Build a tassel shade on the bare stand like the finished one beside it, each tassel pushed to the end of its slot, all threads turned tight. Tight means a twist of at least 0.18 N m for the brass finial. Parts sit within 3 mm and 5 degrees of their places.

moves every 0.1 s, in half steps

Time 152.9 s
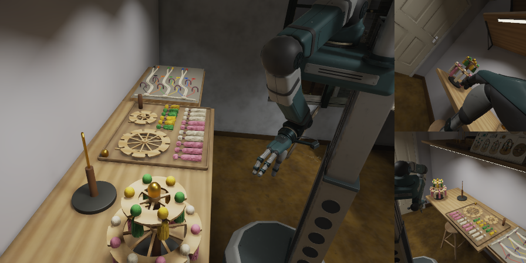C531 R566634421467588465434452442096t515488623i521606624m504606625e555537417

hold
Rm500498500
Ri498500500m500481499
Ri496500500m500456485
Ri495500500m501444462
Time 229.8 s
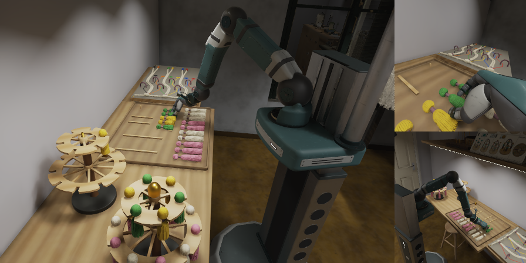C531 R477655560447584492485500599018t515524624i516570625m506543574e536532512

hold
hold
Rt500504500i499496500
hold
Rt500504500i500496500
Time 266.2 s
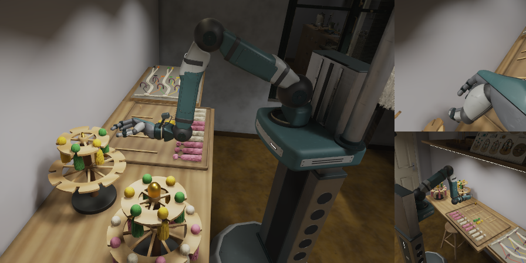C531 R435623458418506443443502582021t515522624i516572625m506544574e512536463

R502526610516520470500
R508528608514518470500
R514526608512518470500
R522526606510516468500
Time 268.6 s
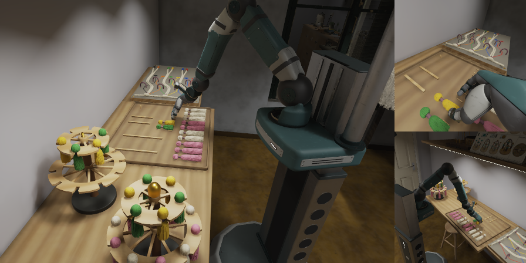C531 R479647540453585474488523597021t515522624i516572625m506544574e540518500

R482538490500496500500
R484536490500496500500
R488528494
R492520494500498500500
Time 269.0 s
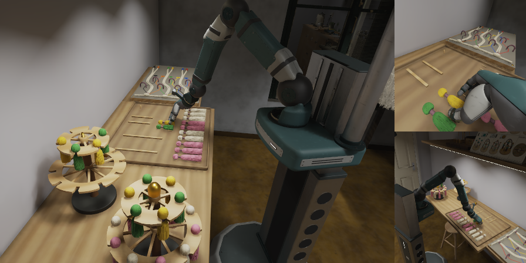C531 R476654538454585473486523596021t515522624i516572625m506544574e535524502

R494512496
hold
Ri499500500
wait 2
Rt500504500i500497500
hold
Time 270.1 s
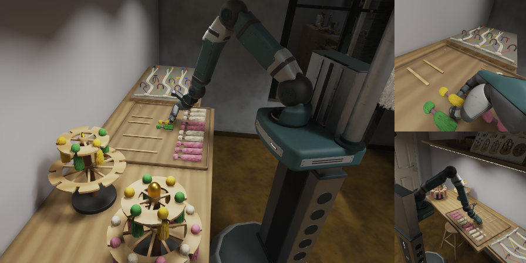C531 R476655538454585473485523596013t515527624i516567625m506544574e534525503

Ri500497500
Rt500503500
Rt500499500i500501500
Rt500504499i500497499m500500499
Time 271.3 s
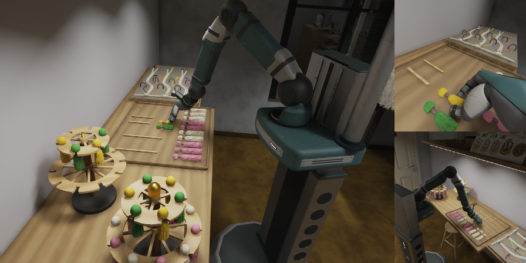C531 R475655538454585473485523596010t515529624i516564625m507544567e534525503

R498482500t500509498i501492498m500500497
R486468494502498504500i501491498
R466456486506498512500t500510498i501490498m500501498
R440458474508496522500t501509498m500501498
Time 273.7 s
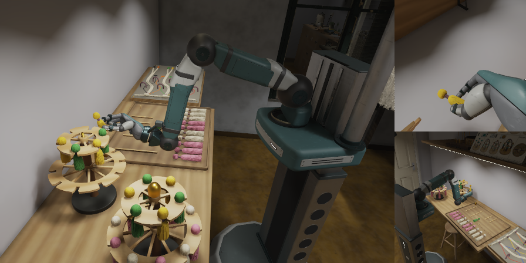C531 R427611447425478438443476578007t515531624i515563625m507545563e507548458

R508490422494484514500
R502494448498490506500t504520493i504480493
Rt503513496i502487496
Rt503510497i502490497
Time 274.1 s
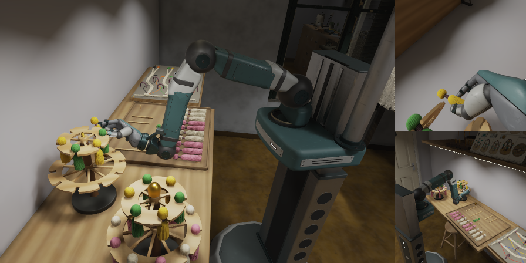C531 R429609436432471433438474574008t515531624i516563625m507545563e507550452

Rt502510497
hold
R498502496498498502500
R494504492496496504500
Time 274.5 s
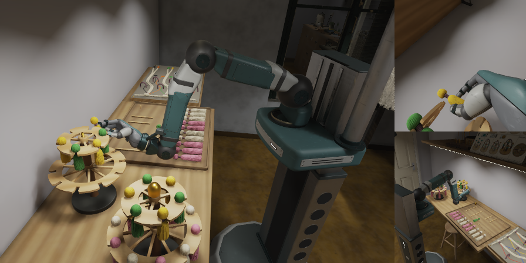C531 R429609436432470433438474574008t516531624i516563625m507545563e506551452

R492504484494496506500
R494502478496494504500
R496502476498494502500
R496502476
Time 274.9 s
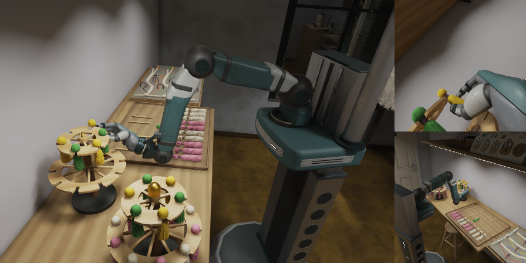C531 R427610431436467431436475572008t516531624i516563625m507545563e506554450

R500502478500496498500
R506500480498496496500
R516498482498494494500
R526500486496494492500
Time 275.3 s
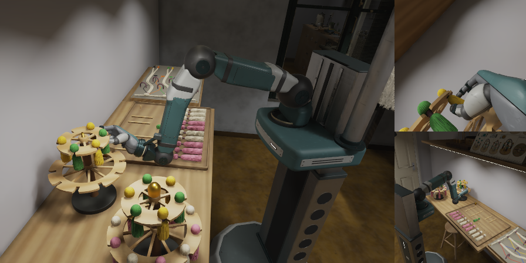C531 R429610427437467429433477570008t516531624i516563625m507545563e506553448

R530500488496494490500
R530500486494492488500
R526500480492492488500
R524502476490490490500
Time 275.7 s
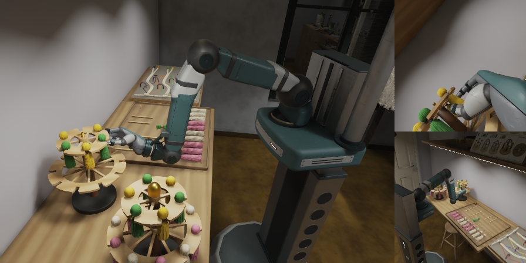C531 R435610424438469428428486568008t516531624i516563625m507545563e508548446

R520500478492492492500
R514500482494494494500
R508500486496496496500
R504500492
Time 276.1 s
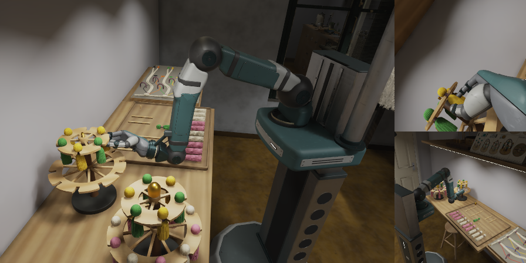C531 R438611421440469426424492565008t516531624i516563625m507545563e509546444

hold
hold
hold
R500500500498500500500t500505499i500494499
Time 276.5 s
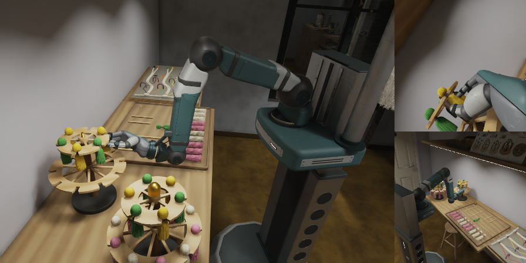C531 R438611420440468426424493565008t516531624i516563625m507545563e509546444

Rt501500500i500499500
R500500500500500500500t500498500i500502500
Rt500496500i500504500
Rt500493500i500507500m500500502
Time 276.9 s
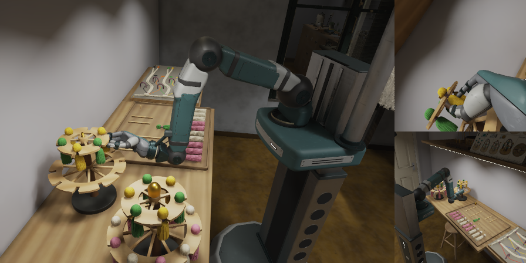C531 R438611420440468426424493565013t516527624i516566626m507545563e509546444

Ri500507500m500499506
Rt500496500i500504500
Rm500500506
Rm500500506
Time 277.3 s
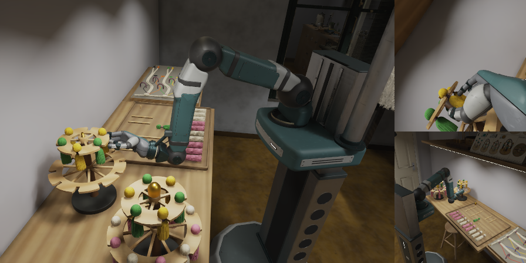C531 R438611420440468426424493565020t516523624i516572626m507544570e509546444

hold
hold
Rm500500502
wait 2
R506504508
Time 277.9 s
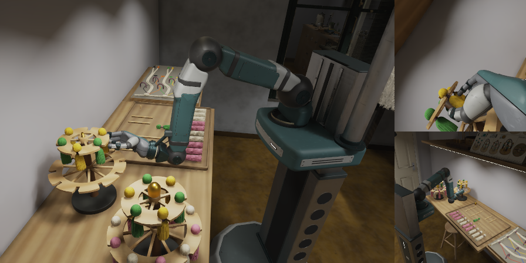C531 R438611420440468426424493565020t516522624i516572626m507544574e509546444

R514508520500504500500
R520516542502508496500
R518522562506512492500
R502526580512518484500
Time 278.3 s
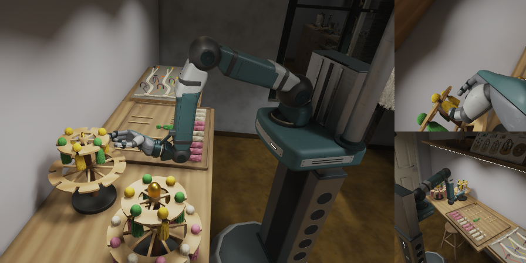C531 R441614428436471429427494568020t516522624i516572626m507544574e509546447

R484526592516522478500
R476528600518522472500
R478528602518522468500
R484528604518522468500
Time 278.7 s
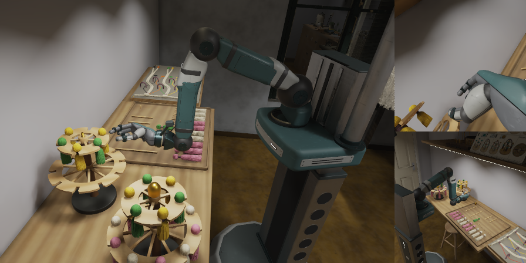C531 R437620448422493438438497578020t516522624i516572626m507544574e510541458

R490528608518522468500
R500530608516520466500
R506528608516520464500
R516528606514518464500
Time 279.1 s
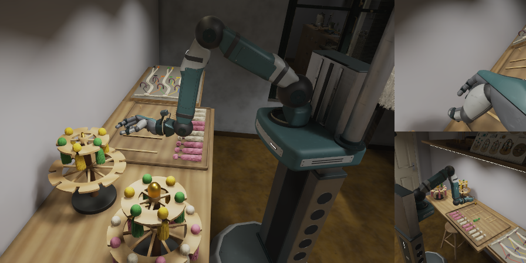C531 R436628470415519450449501586020t516522624i516572626m507544574e514534469

R522528606512518464500
R530528604510516464500
R538526602510516464500
R548526600508514464500
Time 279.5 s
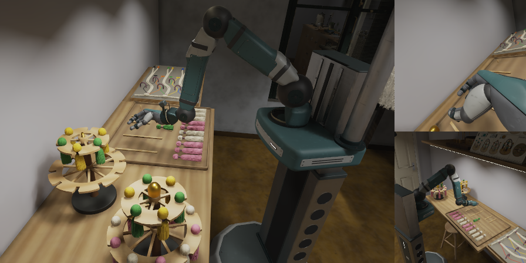C531 R442634491418544462460505592020t516522624i516572626m507544574e520528479

R552524598506514464500
R558520592504512464500
R566520588502512462500
R574518584500510462500
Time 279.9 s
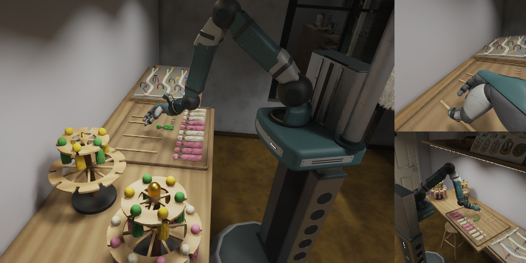C531 R454640510429564470471512595020t516522624i516572626m507544574e527522487

R580516580498510464500
R586512572496510464500
R586510566494508464500
R574506552494506470500
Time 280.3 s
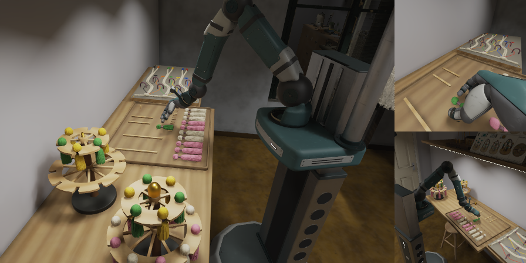C531 R471643525446579472481521596020t516522624i516572626m507544574e536516493

R556502536494504478500
R532502520
R512500508
hold
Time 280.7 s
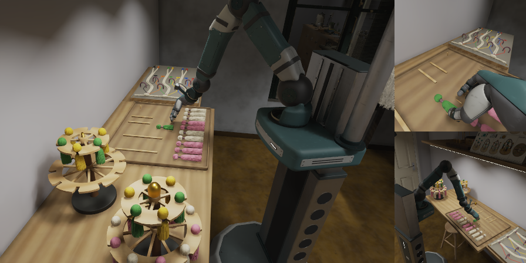C531 R479644529453584471485525596020t516522624i516572626m507544574e540514495

hold
R496512500
R492524496500498500500
R486534492500496500500
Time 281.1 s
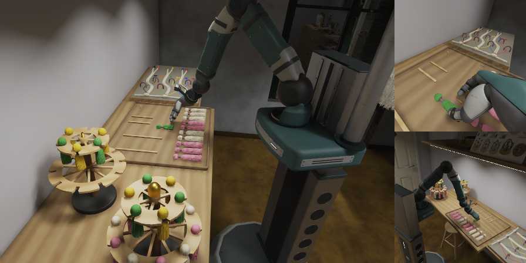C531 R479646529454584471485525596020t516522624i516572626m507544574e539516496

R484538490500496500500
R484536490500496500500
R486528490
R490520494500498500500
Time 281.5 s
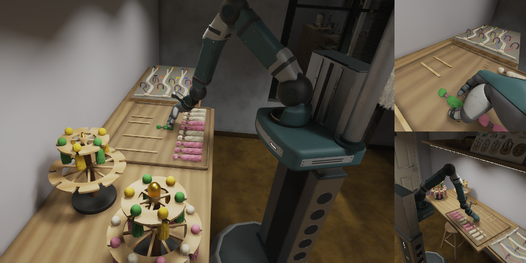C531 R475653527454584469482525595020t516522624i516572626m507544574e533522498

R496512496
R498506498
hold
Ri499501500
hold
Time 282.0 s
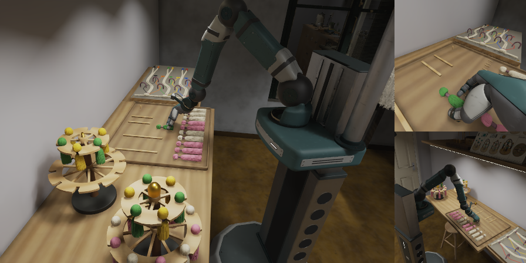C531 R475655527454584470481525595020t516522624i516570625m507544574e533523498

Rt500505500i499496500
hold
Ri500495500
Rt500504500i500495500
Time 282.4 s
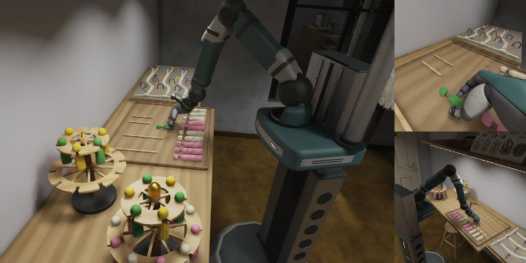C531 R475655527454584469481525595013t516527624i515566625m507544574e532523498

Rt499504500i500495500
Rt499504500i500495500
Rt500504499i500497499m500500499
Rt501509497i501492497m500500497
Rt501513496i502488496
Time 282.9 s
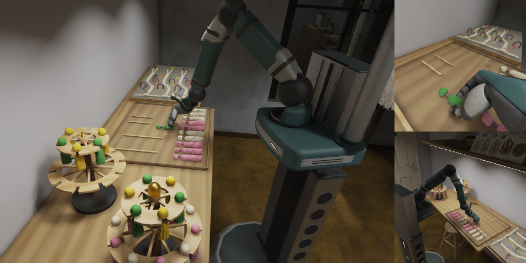C531 R475655527455584469481525595010t516529624i515564625m507544573e532523498

Rm500500497
Rt500508498i501492498m500500497
Rt500507498i501493498m500500497
Rt500505499i500495499m500500497
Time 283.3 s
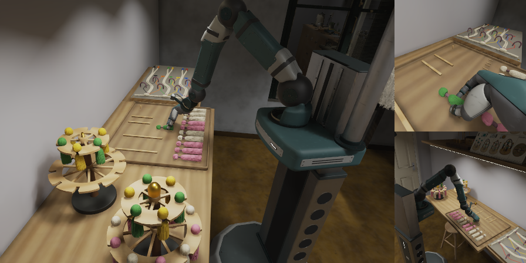C531 R475655527455584469482525595009t516529624i516563625m507544570e532523498

R500498500t500507498i501493498m500500497
R500488500t500509498i501491498m500500497
R494476498502500502500m500500497
R474460492504498510500t501509498m500500497
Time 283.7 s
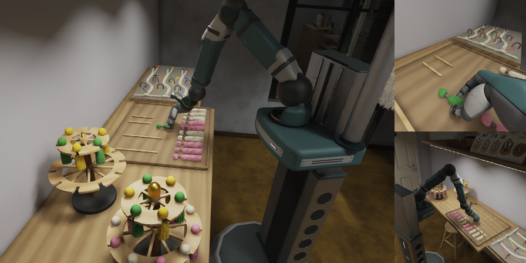C531 R474653527454583469481525595009t515529624i515563625m507544566e533522497

R450454482506496518500m500500497
R424462468510494528500i501491497m500501498
R406474456510492536500
R402480446510490540500t502511498i502490497
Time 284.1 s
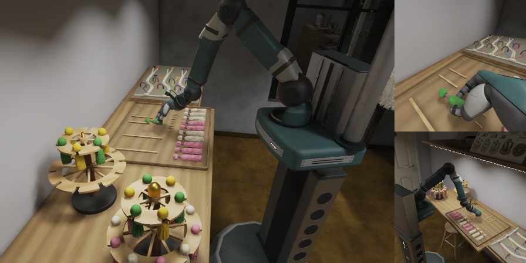C531 R460645521441576472474515595010t515529624i515563625m507545563e530522492

R404476438508490542500t502513496i502488496
R412472430506488544500t502515496i502486496
R418470424504488544500t502517495i502483495
R426468418502488544500t503519494i503481493
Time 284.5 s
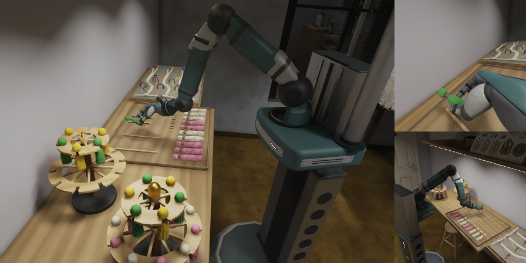C531 R441638508423557470464501593009t515530624i515563625m507545563e522528486

R432464414500486544500t503521493i504479492
R442462408498486544500
R450462404496484542500
R460460400494484542500
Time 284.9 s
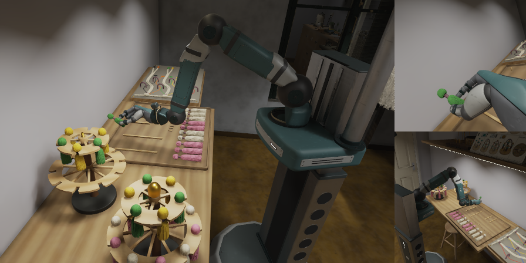C531 R428630489413532461456489589008t515530624i517562625m507545563e514536478

R468460398494482542500
R478460394492482544500
R486460392490480544500
R496462392488478542500
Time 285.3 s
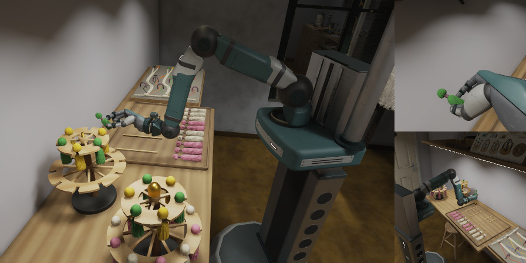C531 R423620467414503449449480584008t515530624i517562625m507545563e509543468

R506462392488478540500
R514466392488478538500
R518470394488478536500
R514480410490480524500
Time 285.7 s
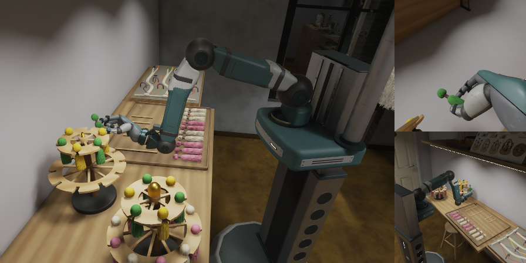C531 R426612445426476437443472577008t515530624i517562625m507545563e506551457

R506490432494486512500
R502496462498492504500t504518494i501483493m500500499
Rt503511497i500489496
Rt503509498i500492498
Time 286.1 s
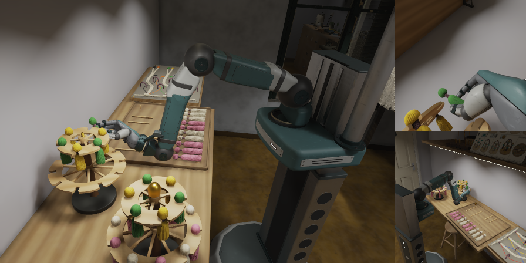C531 R427610436432471433440471574009t516530624i515562625m507545562e506553452

hold
hold
R500502494502500504500t501509498
R498504490504500508500
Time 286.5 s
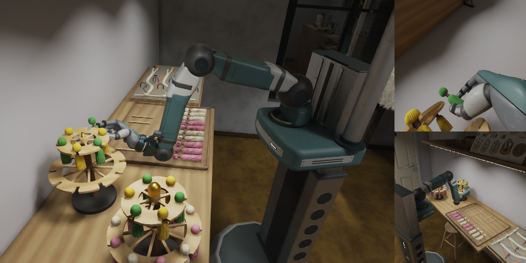C531 R427610435432470433440470574009t517530624i515563626m507545562e506553452

R498504482504500506500
R496500478504498504500
R498500476502496502500
R500500478500496500500
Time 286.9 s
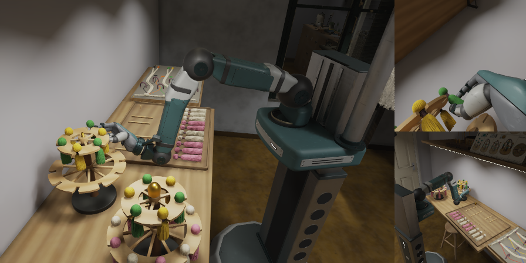C531 R426611431434470431440466573009t517530624i515563626m507545562e505556450

R502500480500496498500
R504500480500496498500t500509498i502490497
R508500486500496498500
R510500494498498496500
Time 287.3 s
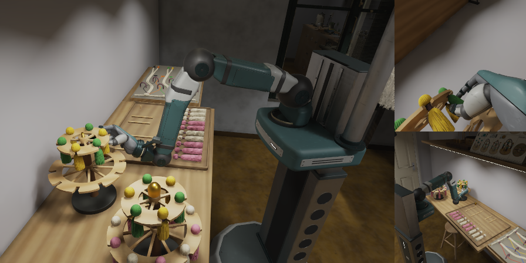C531 R427611427435470430438467571009t517530625i516563625m507545562e506555448

R508500500
R504500500
hold
hold
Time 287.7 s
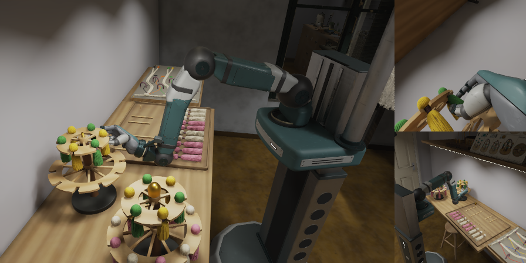C531 R428611427435471430437468571009t517530625i516563625m507545562e506554448

Rt500505499i500495499
Rt499500500i500499500
Rt500498500i500502500
Rt500496500i500504500
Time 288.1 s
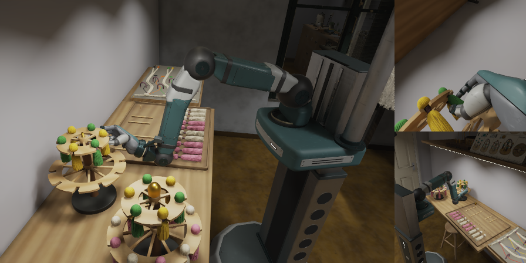C531 R428611427435471430437468571011t516528625i515564626m507545562e506554448

Rt500493500i500508500m500500502
Ri500507500m500499506
Rt499497500i500504500m499500507
Rm499500506
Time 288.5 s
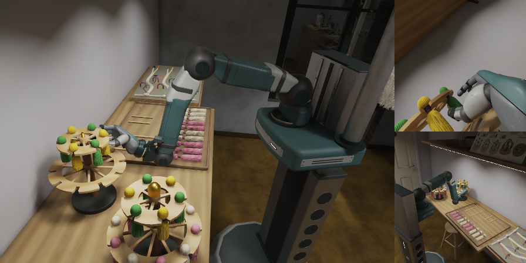C531 R428611427435471430437468571021t516522625i515571626m507544567e506554448

Rm499500506
Rm500499504
Rm500499504
Rm500500502
hold
